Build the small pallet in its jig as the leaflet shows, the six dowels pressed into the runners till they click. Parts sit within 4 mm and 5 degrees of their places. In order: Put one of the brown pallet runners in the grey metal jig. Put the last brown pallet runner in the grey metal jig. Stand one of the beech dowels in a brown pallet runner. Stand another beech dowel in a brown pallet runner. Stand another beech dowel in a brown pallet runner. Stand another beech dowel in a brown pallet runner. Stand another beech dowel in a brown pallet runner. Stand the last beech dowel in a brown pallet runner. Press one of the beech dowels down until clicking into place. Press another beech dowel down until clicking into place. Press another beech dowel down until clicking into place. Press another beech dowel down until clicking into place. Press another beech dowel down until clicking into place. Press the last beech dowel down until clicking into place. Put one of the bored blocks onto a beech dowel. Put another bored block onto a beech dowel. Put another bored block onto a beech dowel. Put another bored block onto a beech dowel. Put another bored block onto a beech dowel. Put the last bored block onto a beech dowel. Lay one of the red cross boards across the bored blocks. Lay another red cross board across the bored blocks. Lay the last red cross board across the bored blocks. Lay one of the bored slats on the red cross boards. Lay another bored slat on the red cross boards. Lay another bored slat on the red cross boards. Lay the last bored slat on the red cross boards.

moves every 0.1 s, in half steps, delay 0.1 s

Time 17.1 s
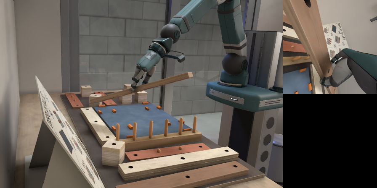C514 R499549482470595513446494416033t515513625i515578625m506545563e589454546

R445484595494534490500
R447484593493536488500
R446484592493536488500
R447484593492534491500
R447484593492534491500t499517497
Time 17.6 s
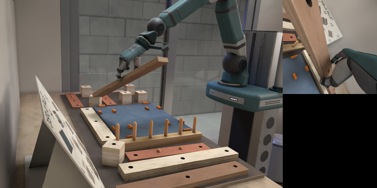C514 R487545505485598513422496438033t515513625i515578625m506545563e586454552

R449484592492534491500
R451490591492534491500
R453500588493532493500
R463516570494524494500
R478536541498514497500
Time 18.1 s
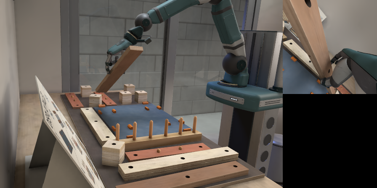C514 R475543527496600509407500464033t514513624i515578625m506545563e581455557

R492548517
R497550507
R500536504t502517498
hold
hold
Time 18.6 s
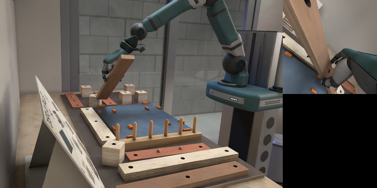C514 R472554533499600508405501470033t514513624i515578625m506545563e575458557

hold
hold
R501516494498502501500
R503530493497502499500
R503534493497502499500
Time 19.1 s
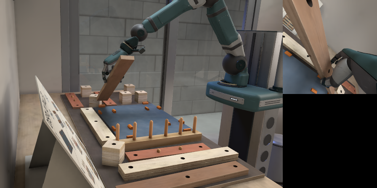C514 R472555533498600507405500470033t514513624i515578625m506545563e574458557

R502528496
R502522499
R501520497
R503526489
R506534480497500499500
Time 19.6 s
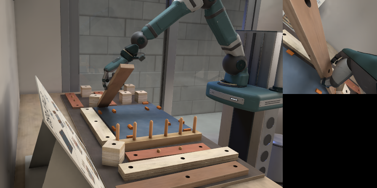C514 R472563532499600506404500471033t514513624i515578625m506545563e571460556

R509544473496500498500
R510552470494500499500
R509558473
R507558477497500499500
R506552482497500499500
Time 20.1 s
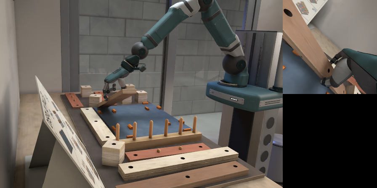C514 R474575525500600503404500471033t515513624i515578625m506545563e566464553

R504544488
R503526493
hold
hold
hold
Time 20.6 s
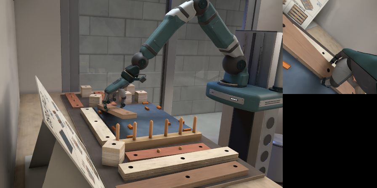C514 R475584523500600502404500471033t514513624i515578625m506545563e561469550

R501502502502498499500
R501506502
R500514500
R501522497
R502526496
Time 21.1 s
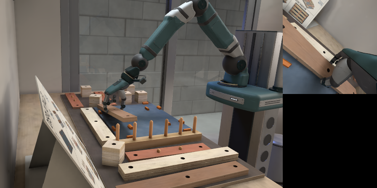C514 R475586523500600503405501470033t514513624i515578625m506545563e560469550

R502526496
R502526496
R501524497
R502516499
R500504500
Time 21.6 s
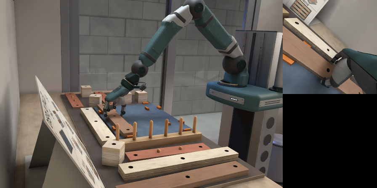C514 R475593522500600503405501470033t514513624i515578625m506545563e557473549

hold
R500500500
R500502500t502513499i501488499
Rt500504500i500496500
Rt500499500i500501500
Rt500497500i500503500
Rt500495500i500505500
Rt500494500i500507500m500499505
Rt501497500i500505500m500498507
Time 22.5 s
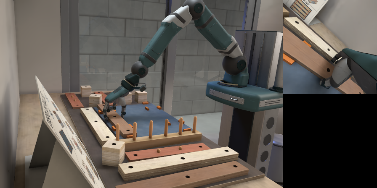C514 R475594522500600502405501470038t514510624i515581625m506545563e557473549

Rm500498507
R500496500t501501500m500500506
R500476500m500501504
R504454495500498500500m500501503
R514440477504490502500
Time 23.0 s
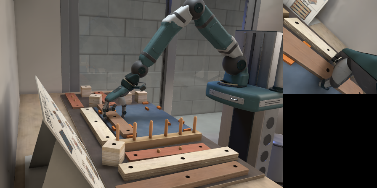C514 R475592522500600502405501470042t515507624i515586625m506543573e557472549

R526440454506480506500
R536452433507472507500
R544466423508468509500
R547474420508466509500
R548474417509466511500
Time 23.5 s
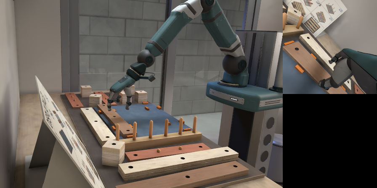C514 R482579510494600507412498453042t515507624i515586625m506544574e567465546

R548474417509466511500
R548476417509466511500
R549474416507466512500
R549476416507466512500
R550476418507466512500
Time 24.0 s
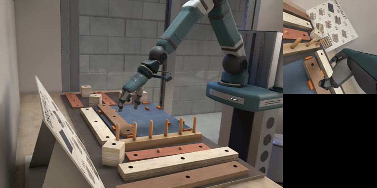C514 R493572490481598511431495428042t515507624i515586625m506544574e576461541

R549476416507466512500
R551480415506466513500
R551484415506468513500
R552492416506468513500
R552498416504466514500
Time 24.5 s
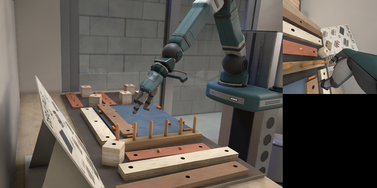C514 R505566469466594509456493410042t515507624i515586625m506544574e582460536

R553506414505466516500
R554514413505466516500
R554526413505468516500
R554534413503468517500
R556540412503468517500
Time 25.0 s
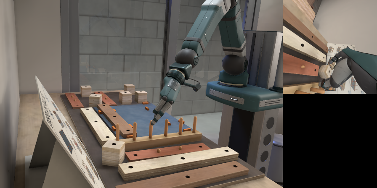C514 R517569447452588502486494401042t515507624i515586625m506544574e584463526

R556540412502468518500
R556542412502468518500
R556542412502470518500
R554540415502472518500
R549536423501474516500
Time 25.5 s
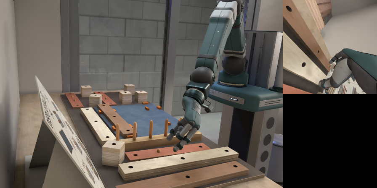C514 R530579424440579489514498401042t515507624i515586625m506544574e585473512

R540528438499480514500
R529518456499486510500
R518508475499492506500
hold
hold
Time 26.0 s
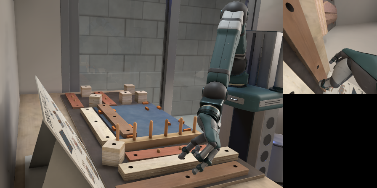C514 R538585410434573480530501405042t515507624i515586625m506544574e587481503

hold
hold
R502520499t500497500i500503500
R502540499499502498500
R502548499
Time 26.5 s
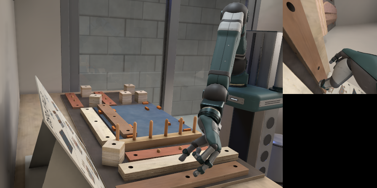C514 R538587410434573479530500405044t515506624i515588625m506544574e587482503

R500540500
R501532502
R500524500
R500514500
R500504500500500500500
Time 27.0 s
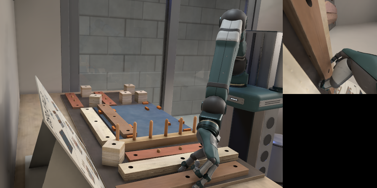C514 R538596409435573479530500405046t515505624i515589625m506544574e585488499

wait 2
Rt500505500i500495500
hold
Ri500495500
Rt500504500i500495500
Rt500504500i500495500
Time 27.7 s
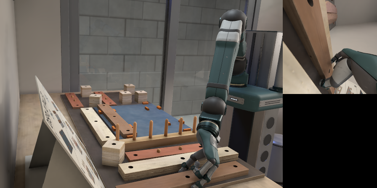C514 R538597409435573479530500405040t515509624i515584625m506544574e585488499

Rt500504500i500495500
Rt500503500i500495500
Ri500497500
Rt500508499i501491499m500500498
Rt501515499i502486498m500500497
R500496500t501515498i502485497m500500497
R500478500t501517498i501483497m500500497
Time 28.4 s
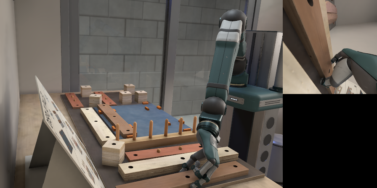C514 R538597409435573479530500405033t515513624i516578625m506544572e585489499

R501454502m500500497
R500430512m500500497
R498420527500502500500m500500497
R494424551500504500500
R489434575500508500500m500500497
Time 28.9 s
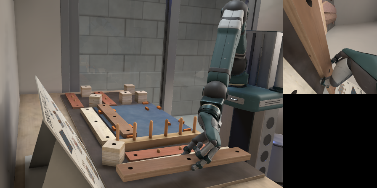C514 R538582413435573480529500404033t516513624i515578625m506544567e587480505

R487444590500508500500
R489452596502510499500m500500497
R488460599502510499500
R486466600500512500500
R485470598500512500500t500517498m500501499
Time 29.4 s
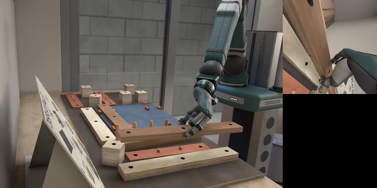C514 R537570436433573485522500402033t516513624i515578625m506544563e591464521

R485474591502512499500
R488480573502510499500
R490484553
R492492529501504502500
hold
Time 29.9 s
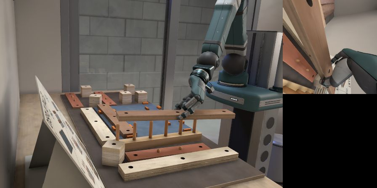C514 R535564455432573490514500401033t516513625i515578625m506545563e595456534

hold
hold
hold
hold
B500500498
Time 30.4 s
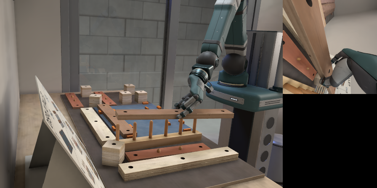C514 R534564455432573491514500401033t516513625i515578625m506545563e595456535

B500500492
B500500483
B500500473
R499498503t499517498 B500500464
B500500455
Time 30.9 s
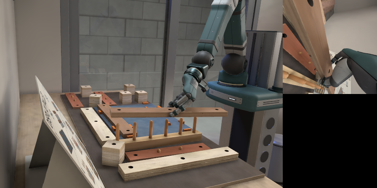C514 R528564461432573494508500400033t516513625i515578625m506545563e593456536

B500500447
B500500440
R498500501 B500500434
B500500428
B500500423
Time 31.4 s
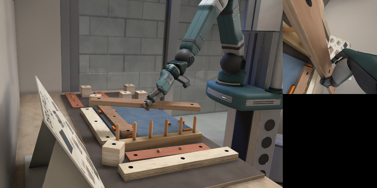C514 R506564484432573509487500401033t515513625i515578625m506545563e587456544

B500500419
R501498502 B500500416
B500500415
B500500414
B500500414
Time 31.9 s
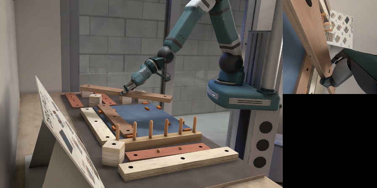C514 R486564524438573528459500409033t515513625i515578625m506545563e580456557

B500500415
B500500418
B500500421
B500500426
B500500430
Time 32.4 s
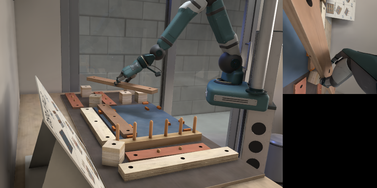C514 R478564568449573545434500425033t515513625i515578625m506545563e578456572

B500500437
R500498500 B500500444
B500500452
B500500460
B500500469
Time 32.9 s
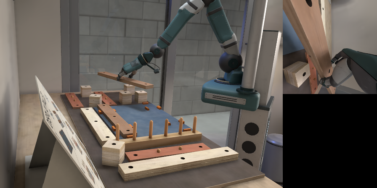C514 R480564599459573555420500440033t515513625i515578625m506545563e579456583

R502498499 B500500478
R501498497 B500500487
B497500495
B487500499
B473500500
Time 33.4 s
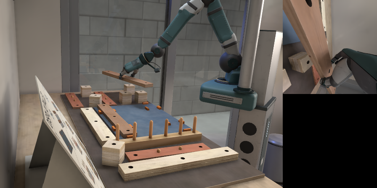C514 R482564607462573557416500445033t515513625i515578625m506545563e580455587

B465500500
B470500500
B485500499
B497500491
B501500478
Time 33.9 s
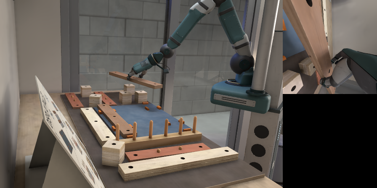C514 R493564600462573557416500445033t515513625i515578625m506545563e591455580

B500500470
B500500476
hold
R499500498
hold
